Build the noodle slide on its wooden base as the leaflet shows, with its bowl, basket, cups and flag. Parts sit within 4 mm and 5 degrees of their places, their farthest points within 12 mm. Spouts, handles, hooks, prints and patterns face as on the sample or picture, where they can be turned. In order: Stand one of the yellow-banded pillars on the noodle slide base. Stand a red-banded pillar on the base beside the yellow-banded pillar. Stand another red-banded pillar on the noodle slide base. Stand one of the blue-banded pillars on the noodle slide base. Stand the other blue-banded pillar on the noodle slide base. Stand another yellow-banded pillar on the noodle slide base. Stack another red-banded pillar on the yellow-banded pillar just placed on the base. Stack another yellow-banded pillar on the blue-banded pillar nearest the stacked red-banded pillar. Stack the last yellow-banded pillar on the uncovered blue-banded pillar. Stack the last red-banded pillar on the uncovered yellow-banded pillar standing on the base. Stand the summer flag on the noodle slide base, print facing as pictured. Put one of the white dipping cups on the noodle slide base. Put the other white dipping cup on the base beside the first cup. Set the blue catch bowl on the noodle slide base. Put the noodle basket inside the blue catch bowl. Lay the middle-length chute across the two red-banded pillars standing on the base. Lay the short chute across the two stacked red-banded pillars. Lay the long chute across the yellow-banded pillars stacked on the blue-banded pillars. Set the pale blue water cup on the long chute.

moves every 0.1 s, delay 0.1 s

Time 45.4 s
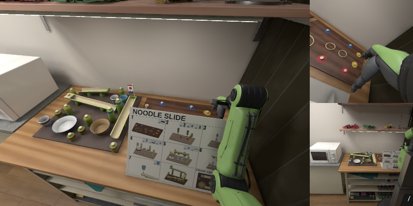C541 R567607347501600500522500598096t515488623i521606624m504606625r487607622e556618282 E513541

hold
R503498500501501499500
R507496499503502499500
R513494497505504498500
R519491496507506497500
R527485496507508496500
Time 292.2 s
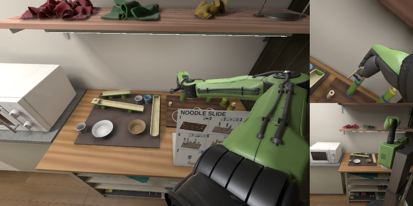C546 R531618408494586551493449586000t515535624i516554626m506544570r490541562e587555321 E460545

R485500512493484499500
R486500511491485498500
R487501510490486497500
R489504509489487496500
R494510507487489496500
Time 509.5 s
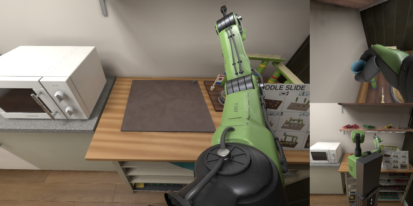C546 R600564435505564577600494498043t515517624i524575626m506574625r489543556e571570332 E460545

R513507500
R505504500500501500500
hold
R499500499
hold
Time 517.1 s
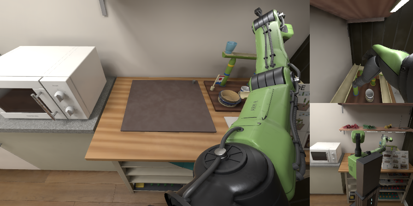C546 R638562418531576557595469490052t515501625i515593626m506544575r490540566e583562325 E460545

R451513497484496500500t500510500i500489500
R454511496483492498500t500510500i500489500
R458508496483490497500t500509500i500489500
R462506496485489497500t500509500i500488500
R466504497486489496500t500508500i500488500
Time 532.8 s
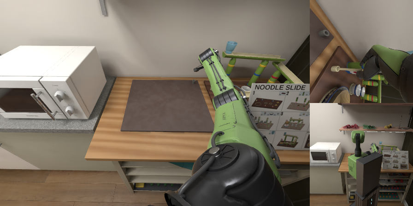C546 R596612424564577492520494598012t515528624i515565625m506544574r490540566e566585331 E460545

R500500499
hold
hold
hold
R500500499
hold
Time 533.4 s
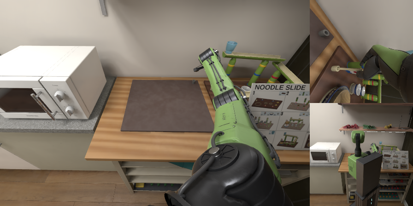C546 R596612423563577491521494598012t515528624i515565625m506544574r490540566e566585331 E460545

R500500499500501500500
R499500499
R499500498
R500500498500501500500
hold
R500500498500501500500
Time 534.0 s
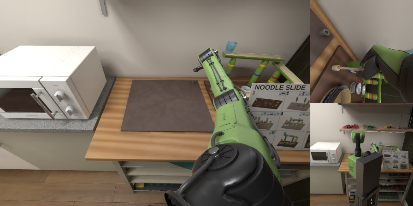C546 R596612422563577491522493597012t515528624i515565625m506544574r490540566e566585330 E460545

R499500497
R499499498500501500500
hold
hold
hold
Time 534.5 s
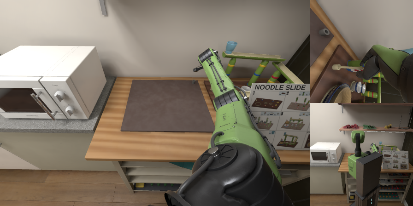C546 R596612422563577490524494597012t515528624i515565625m506544574r490540566e566585330 E460545

R499494499t500492500i500508500
R498488498500500499500t500484500i500517500
R496483497501500498500t500482500i500518500
R493479495501500498500t500488500
R486474493501500498500
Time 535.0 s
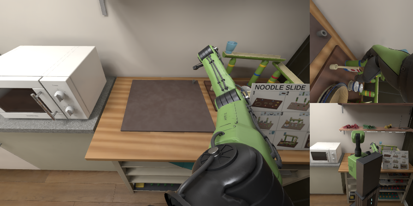C546 R594605420565576490524492597037t515511624i515583626m506544574r490540566e568584330 E460545

R477473491
R465481488499498501500
R456490487498497502500
R458495488499496502500
R467497490499496501500
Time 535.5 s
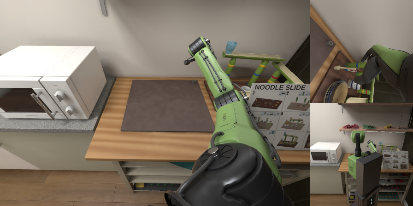C546 R576596414564576493519493598040t515509624i515584626m506544574r490540566e566586330 E460545

R482499494499497501500
R494499498
hold
hold
hold
R500500500
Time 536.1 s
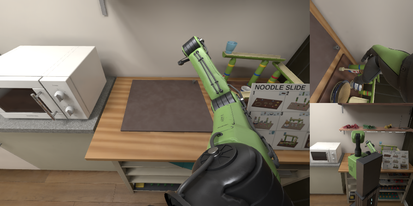C546 R571596413564577494517494598040t515509624i515584626m506544574r490540566e565587330 E460545

hold
R501500501
hold
R500500500
hold
hold
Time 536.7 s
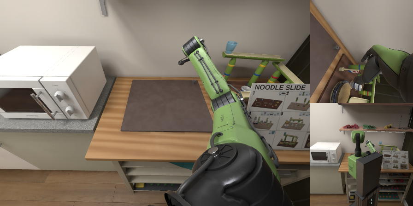C546 R571596413564577494517494598040t515509624i515584626m506544574r490540566e565587330 E460545

hold
hold
hold
hold
hold
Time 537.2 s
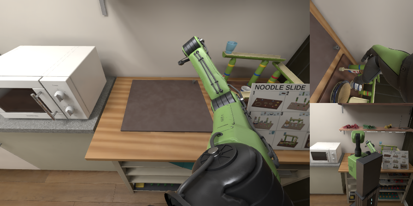C546 R571596413564577494517494598040t515509624i515584626m506544574r490540566e565587330 E460545

done
